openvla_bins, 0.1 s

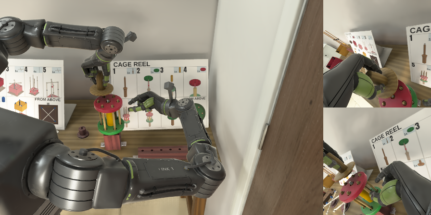R -112 -6 1071, -94 30 15, -6 -59 80, 13, tips 15 28 124, 15 68 126, 6 44 74, -10 40 66, -22 39 60. L -220 -94 1032, -1 79 61, 78 39 -49, 22, tips 16 -27 124, 24 -65 126, 6 -65 125, -10 -43 56, -22 -42 51. Base. Camera 836, 1 -80 -60

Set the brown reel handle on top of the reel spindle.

128 128 128 128 128 128 34 128 128 128 128 128 128 128 128 128 128 128 128 128 128 128 133 132 124 128 128 128 19 128 127 128 128 128 128 128 128 128 128 128 128 128 128 128 128 128 128
